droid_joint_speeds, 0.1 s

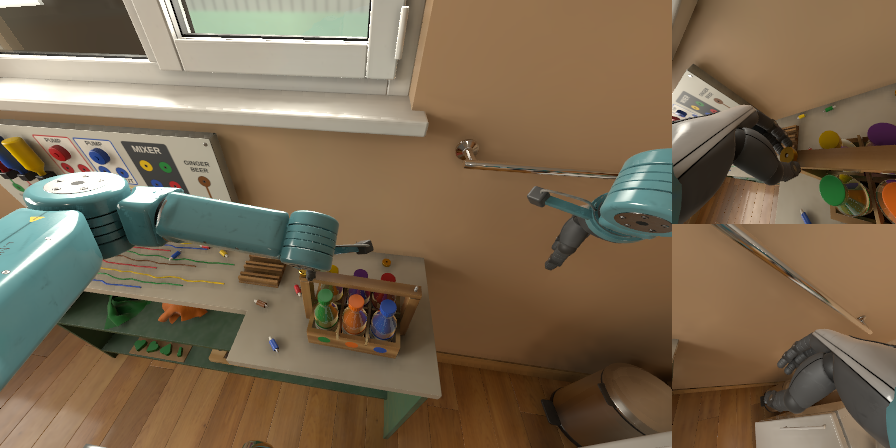R joints 102 64 -98 122 56 -92 97, 468 -336 291, 0 0 -100, 77 -64 0, 40, tips 15 20 124, 21 74 126, 4 74 125. L joints 84 27 -96 118 46 -106 122, 440 119 201, 0 -1 -100, -84 -55 0, 23, tips 15 -28 124, 22 -66 125, 4 -65 126. Torso joints 380. Base. Camera 127 11 640, 72 10 -69, 14 -99 0

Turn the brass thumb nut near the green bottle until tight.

[0.00, -0.01, 0.00, -0.01, 0.00, 0.00, 0.00, 0.58, 0.000, 0.000, 0.000, 0.000, 0.000, 0.000, 0.000, 0.000, 0.000, 0.09, 0.03, -0.11, 0.08, -0.02, 0.10, -0.07, 0.80, 0.000, 0.000, 0.000, 0.000, 0.000, 0.000, 0.000, 0.000, 0.000, -0.001, 0.000, 0.000, 0.00]
